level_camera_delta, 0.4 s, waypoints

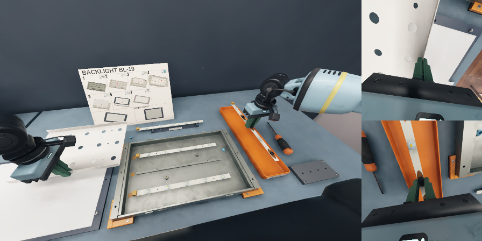R 331 419 393, 0 100 2, -98 0 -19, 15. L -384 407 165, 0 100 1, 18 1 -98, 1. Base. Head -10 45. Camera 492, 0 70 71, 100 0 0

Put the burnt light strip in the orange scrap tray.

R500517494500500500485 L500500500499499500499
